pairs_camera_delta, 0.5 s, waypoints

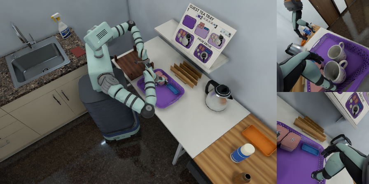R 182 -59 1423, 8 56 82, 97 -22 5, 55, tips 12 6 104, 18 73 105, 4 73 105. L 99 -159 1574, 8 56 83, -62 -62 48, 72, tips 13 3 105, 18 -81 106, 3 -82 106. Base. Camera 1318, -8 -56 -83

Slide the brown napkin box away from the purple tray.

R: position x=-80 y=-61 z=+94 rotation rx=+0.2 ry=+1.1 rz=+2.3 grip=+1 thumb thumb_x=+0 thumb_y=+0 thumb_z=+0 index index_x=+0 index_y=+0 index_z=+0 middle middle_x=+0 middle_y=+0 middle_z=+0 | L: position x=-28 y=-114 z=+57 rotation rx=-2.5 ry=-18.4 rz=-26.3 grip=+5 thumb thumb_x=+0 thumb_y=+2 thumb_z=+0 index index_x=-1 index_y=-3 index_z=+0 middle middle_x=+0 middle_y=-3 middle_z=+0 | base forward=+0 left=+0 turn_left=+0.0
